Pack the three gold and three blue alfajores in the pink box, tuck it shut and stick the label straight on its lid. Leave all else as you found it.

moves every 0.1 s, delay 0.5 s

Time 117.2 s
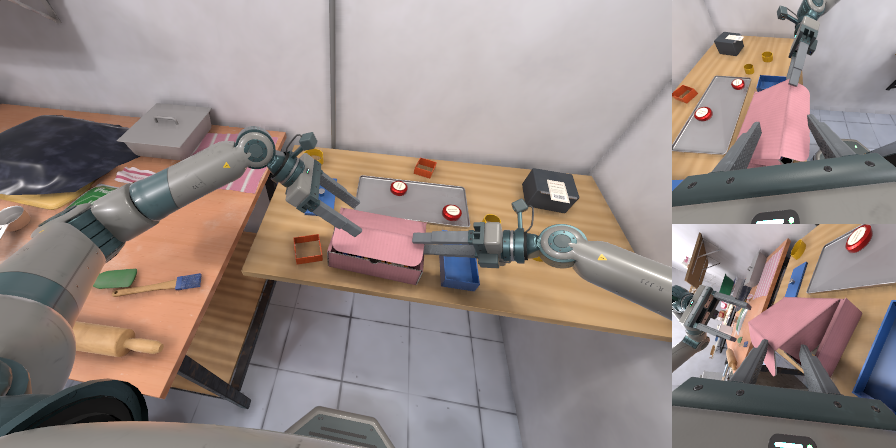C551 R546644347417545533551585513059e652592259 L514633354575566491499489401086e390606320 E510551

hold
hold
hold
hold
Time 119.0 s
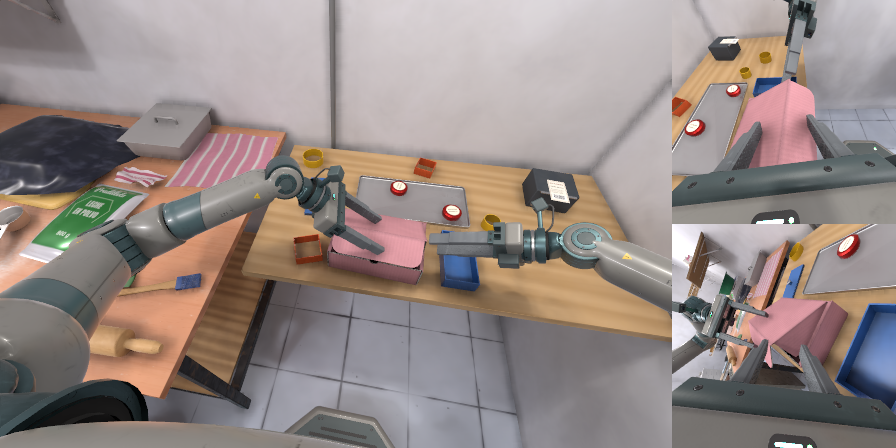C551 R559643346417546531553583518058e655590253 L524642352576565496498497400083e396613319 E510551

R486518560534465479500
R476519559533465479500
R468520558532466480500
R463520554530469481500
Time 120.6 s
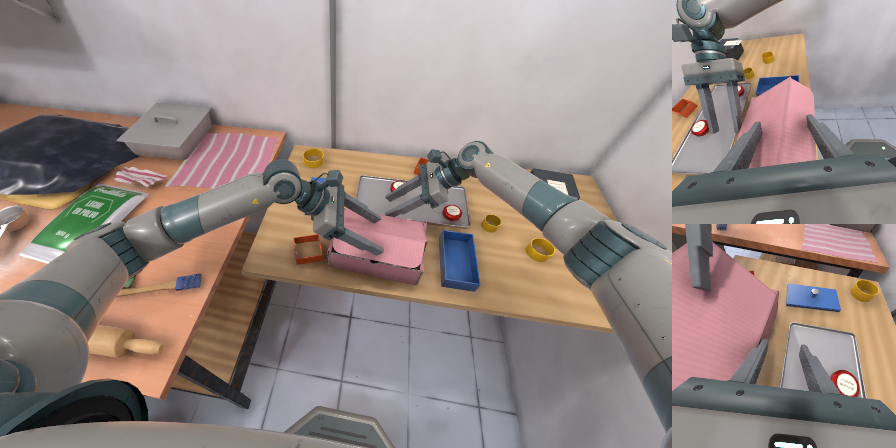C551 R534663392431572508511500599058e606598307 L524643352577564501499504400077e396613317 E510551

L500502505513500497500
hold
hold
hold
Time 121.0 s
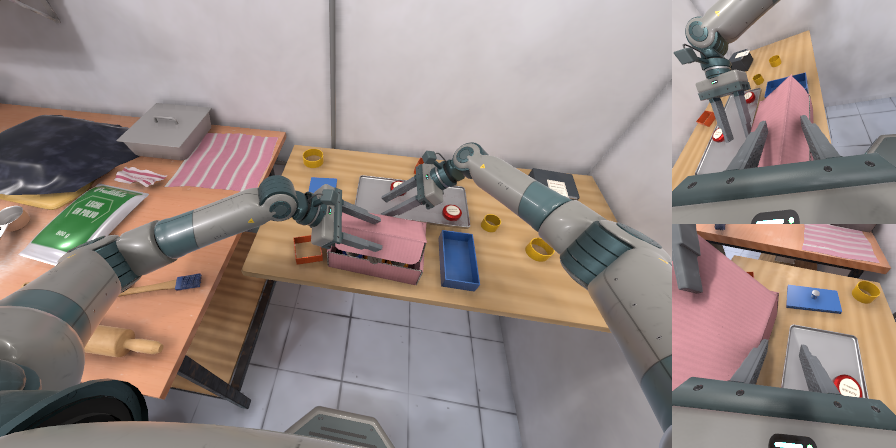C551 R532664393431572508511500599058e605598307 L524645354580558514499524403061e392617312 E510551

hold
L499508499507499499500
L498516497513500497500
L497522494514500497500e493515479
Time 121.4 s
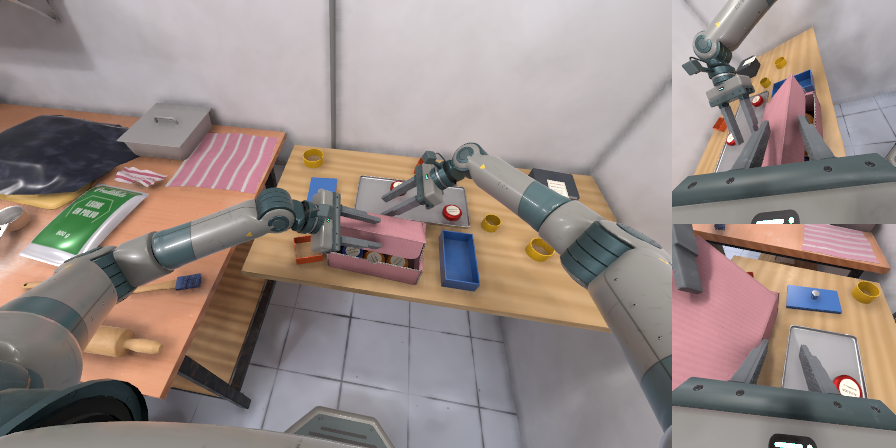C551 R532664393431572508512500599058e605598307 L524645355582554521500536407053e391620308 E510551

R500499498 L497522493509500498497e495511483
R507496502 L497519492498500501505
R516491505 L498515490487500504514
R527484506500501500500 L497514486483500505500
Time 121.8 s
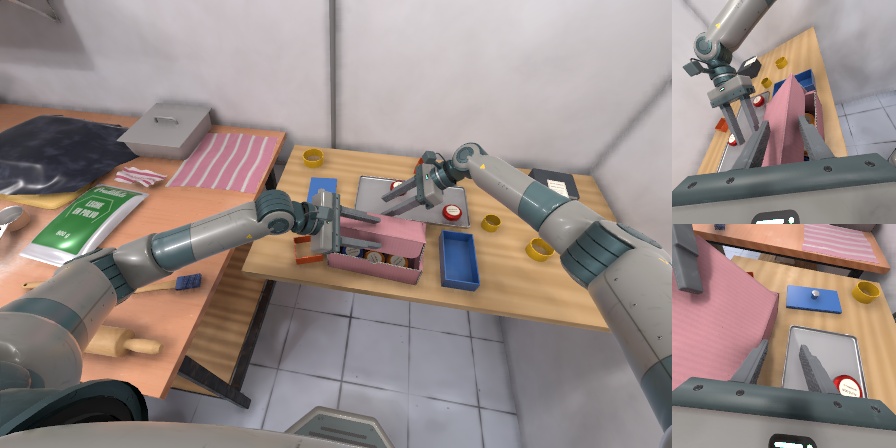C551 R532664393431572508512500599058e605598307 L523646355582553523500539408053e390620307 E510551

R534477505 L497515482484500504518
R539472500 L497516480487499503500
R543470497499502501495 L497516481489499503500
R549474495494513504500 L497515485491500503500
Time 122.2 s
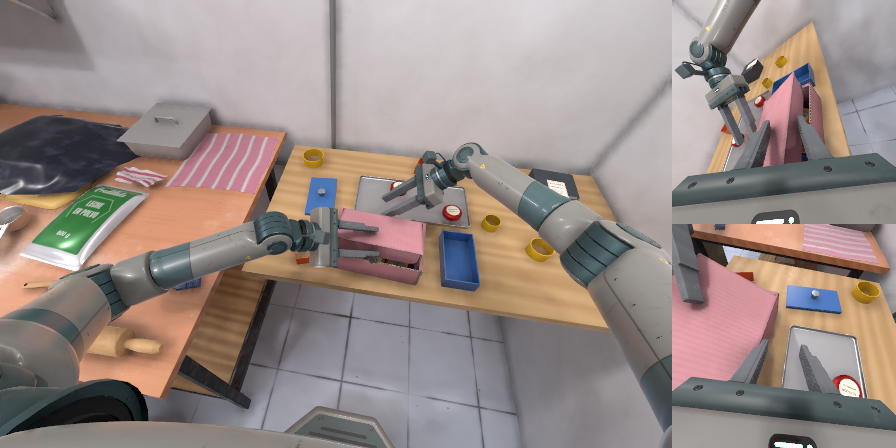C551 R533664393431572508511500599058e605598308 L523652353583548526501547412050e389624302 E510551

R555481495489526508493 L498511491494500502500
R560488494484537511500 L499509495
R564492494483541513495 L500507497
R565493493482542515500
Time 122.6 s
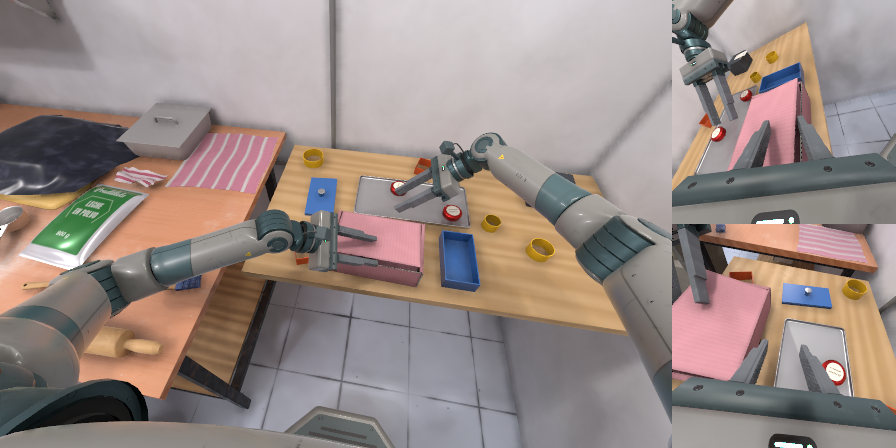C551 R543657395431572509513500599058e609595307 L522657348581555518500532405054e389623303 E510551

R565494493483542516496 L500501499
R565496493483542518500 L496492502498500501500
R566497494484542519495 L494483507496500502482
R567497494485541520500 L492478517494500503500
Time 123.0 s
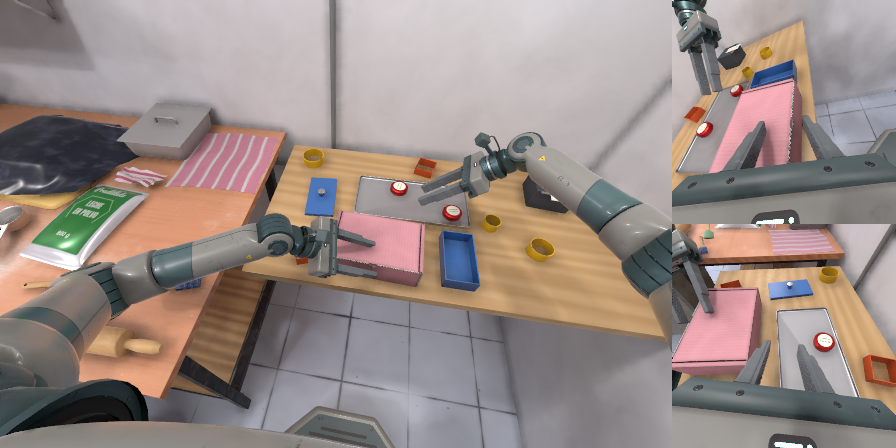C551 R561651394430569519538513591044e622593299 L521660345580557515499526403068e389624302 E510551

R567498494486540521500 L492479528492501505468
R568499494488540522500 L491484536491501506500
R568499494489540523500 L492486541490501507483
R568501494490539524500 L491488543490501507500
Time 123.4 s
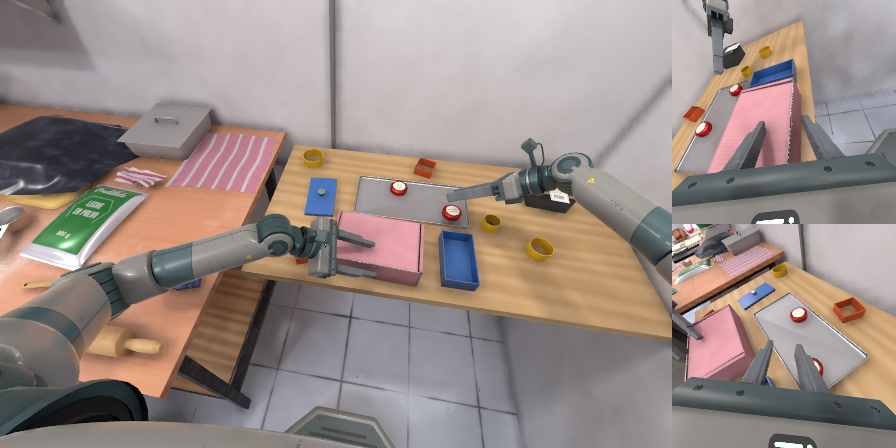C551 R581650392432562539570538561035e636594284 L521660346580558515499525403068e388624302 E510551

R568501493491538524500 L491488543490501508483
R569503493493538525500 L491487543490501508500
R569504493494537526500 L491487540490501507500
R569506494496537527500 L494490529493501505500
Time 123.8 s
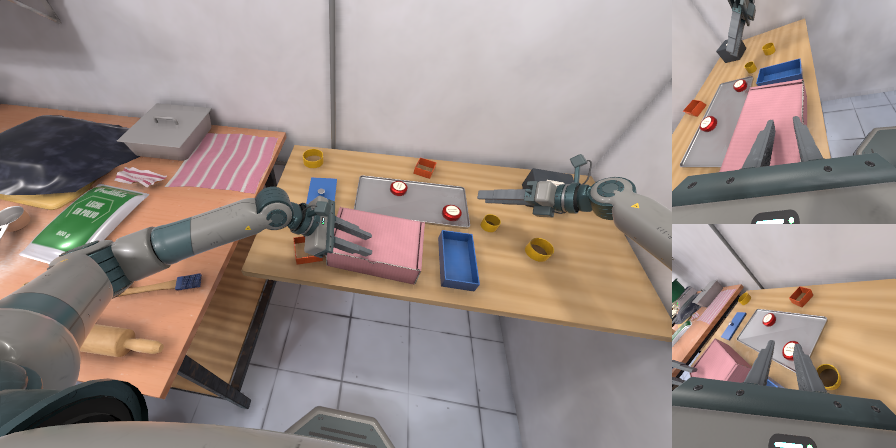C551 R603650391440555558576562519035e645594270 L518654355577563509497517401020e389617310 E510551

R569507494497536527500 L496494516
R568509494499536527500
R567511494500535526500
R559511494502531524500
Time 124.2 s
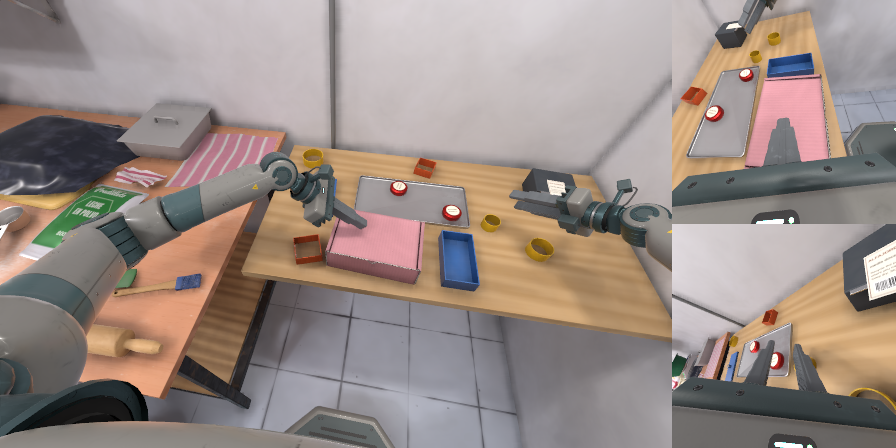C551 R624651390455548575557580483035e651594258 L515651368572570500495505400000e395610320 E510551

R547511496502525519500
R530508497502516512500
hold
hold
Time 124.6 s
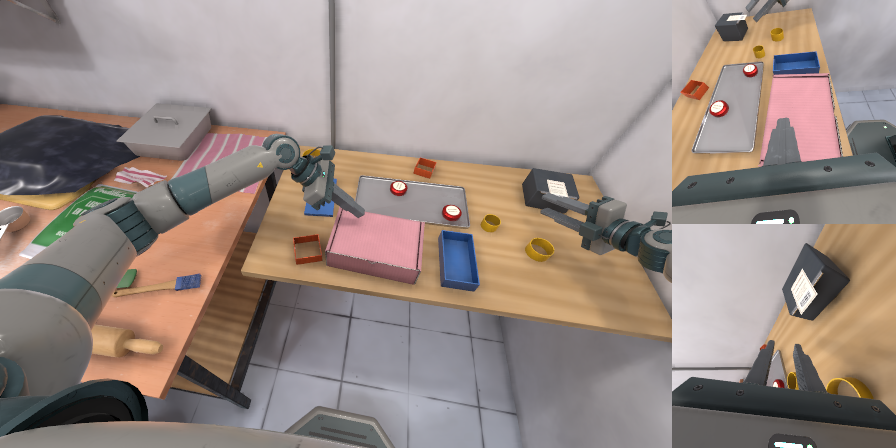C551 R649654388476540589515592463035e652598249 L514649374569572496494500400000e399606325 E510551

hold
hold
R499498499500500500500
hold
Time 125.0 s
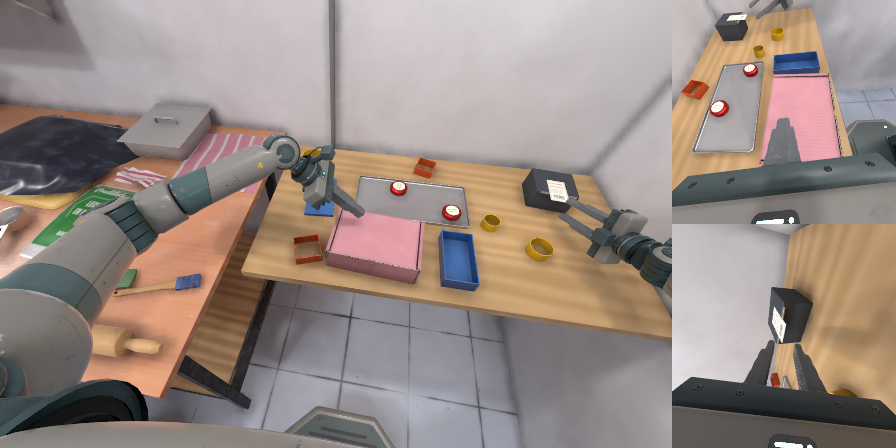C551 R661657388489536593491593463035e650602247 L514649374569572496495500400000e399606325 E510551

hold
L498499499
L498498499
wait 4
R501499508
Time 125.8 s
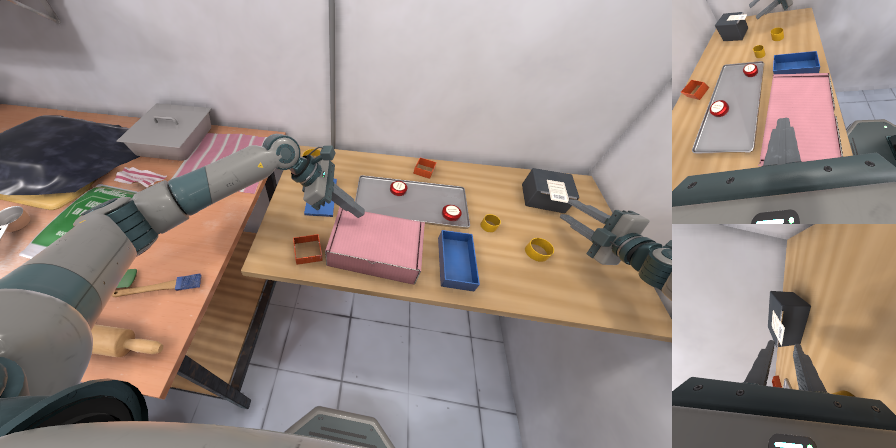C551 R662657388491535593490593464035e650603247 L514649374569572496495500400000e399606325 E510551

R503500517
R504501526
R503503529
R502502526
R501502521
R500501513
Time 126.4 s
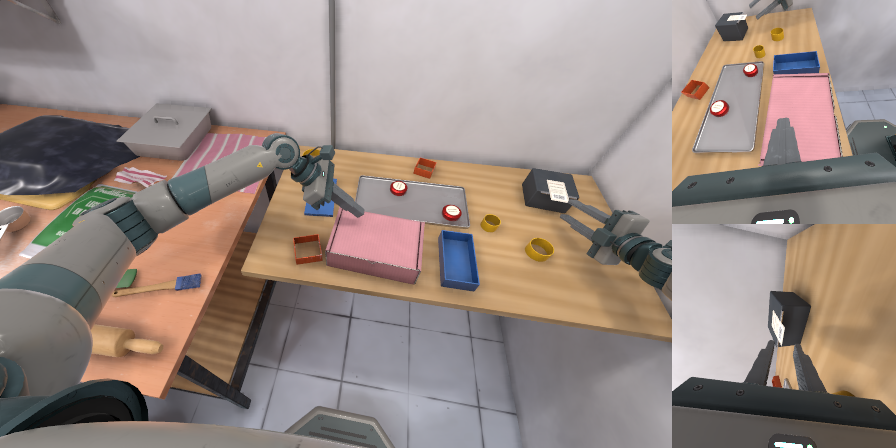C551 R662657388491535593490593464035e650603247 L514649374569572496495500400000e399606325 E510551

R500500508
hold
hold
hold
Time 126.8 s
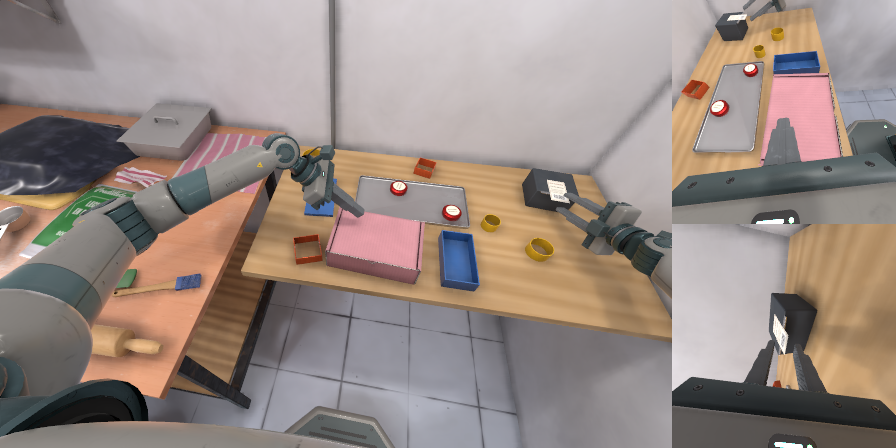C551 R663659397490535593490593464035e645605257 L514649374569572496495500400000e399606325 E510551

hold
R498498499500500500465
hold
hold
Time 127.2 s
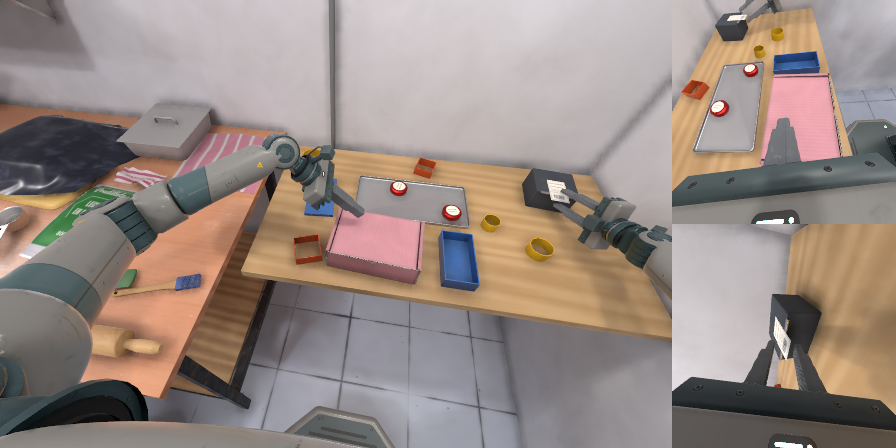C551 R664659400490535593490593464035e643606262 L514649374569572496495500400000e399606325 E510551

R499501498
hold
hold
hold
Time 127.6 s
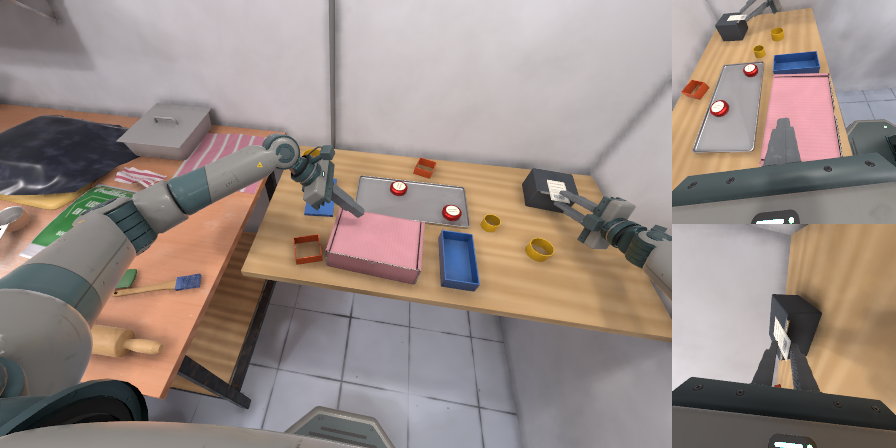C551 R664659401490535593490593464008e643606262 L514649374569572496495500400000e399606325 E510551

hold
R498499496
R497496493
R496490487
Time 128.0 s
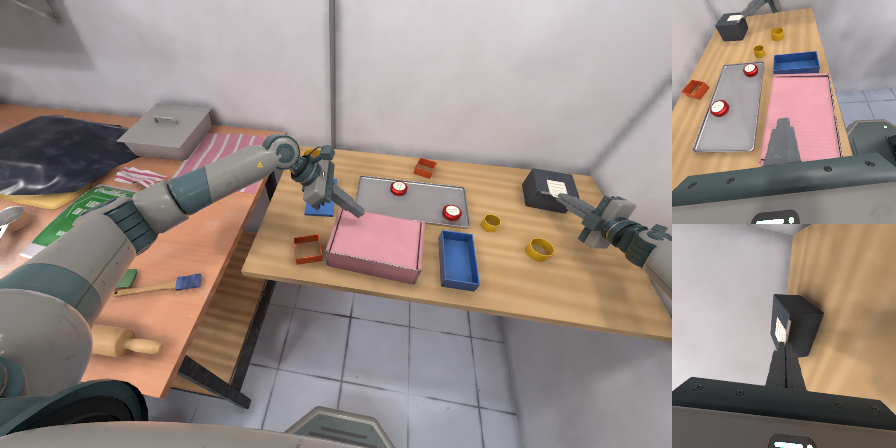C551 R664659401491535593490593465000e643606262 L514649374569572496495500400000e399606325 E510551

R493483479
R491475473
R485471469
R475473468
